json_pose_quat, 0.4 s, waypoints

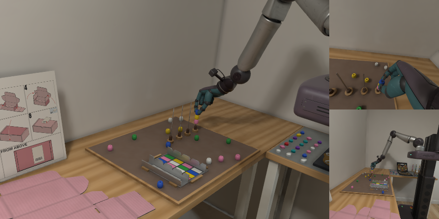R 620 -99 108, 13 35 -93, 94 -34 0, 3, tips 16 34 124, 17 60 126, 7 45 63, -10 43 56, -22 41 51. Base. Camera -160 971 593, 63 -69 -35, -71 -69 9
{"arm": {"position": [0.620, -0.099, 0.108], "rotation": [0.109, -0.804, -0.563, -0.159], "gripper": 0.003, "thumb": [0.016, 0.034, 0.124], "index": [0.017, 0.060, 0.126], "middle": [0.007, 0.045, 0.063], "ring": [-0.010, 0.043, 0.056], "little": [-0.022, 0.041, 0.051]}, "base": [0.000, 0.000, 0.000]}

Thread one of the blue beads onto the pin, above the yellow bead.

{"arm": {"position": [0.620, -0.102, 0.107], "rotation": [0.109, -0.804, -0.563, -0.158], "gripper": 0.012, "thumb": [0.016, 0.026, 0.124], "index": [0.016, 0.068, 0.126], "middle": [0.007, 0.045, 0.064], "ring": [-0.010, 0.043, 0.057], "little": [-0.021, 0.041, 0.052]}}
